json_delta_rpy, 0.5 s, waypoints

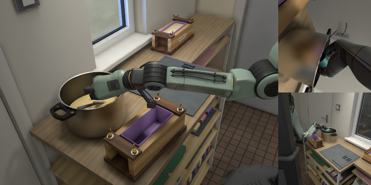R 733 -282 157, 16 -87 -47, 98 18 -1, 44, tips 20 21 149, 31 84 150, 8 84 150, -13 52 68. Base. Camera 757 498 703, -17 -78 -60, -97 24 -4

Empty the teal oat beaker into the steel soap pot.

{"arm": {"position": {"x": 0.0, "y": 0.0, "z": 0.2}, "grip": 0.25, "thumb": {"thumb_x": 0.6, "thumb_y": 15.9, "thumb_z": -2.2}, "index": {"index_x": -0.9, "index_y": -5.5, "index_z": -1.0}, "middle": {"middle_x": -0.3, "middle_y": -8.7, "middle_z": -2.8}, "ring": {"ring_x": 0.0, "ring_y": -0.4, "ring_z": 0.0}}, "base": {"forward": 0.1, "left": 0.0, "turn_left": 0.0}}
